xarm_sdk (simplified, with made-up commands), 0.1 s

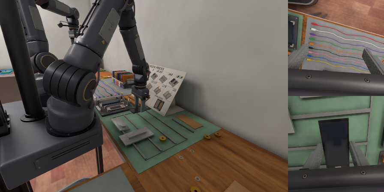R 420 -111 73, 0 0 -100, 18 98 0, 52. L 321 482 364, 0 0 -100, 0 100 0, 110. Base. Camera -60 -624 408, 66 66 -35, 72 -69 4
right.set_servo_cartesian([419.9, -111.1, 73.0, -179.7, -0.1, 169.5])
right.set_gripper_position(405)
left.set_servo_cartesian([320.7, 481.9, 364.5, -180.0, -0.1, -180.0])
left.set_gripper_position(850)
base.move(0.0, 0.0, 0.0)

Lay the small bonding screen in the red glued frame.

right.set_servo_cartesian([408.1, -54.1, 78.3, -180.0, -0.1, 169.6])
right.set_gripper_position(360)
left.set_servo_cartesian([320.6, 481.8, 364.5, -180.0, -0.1, -180.0])
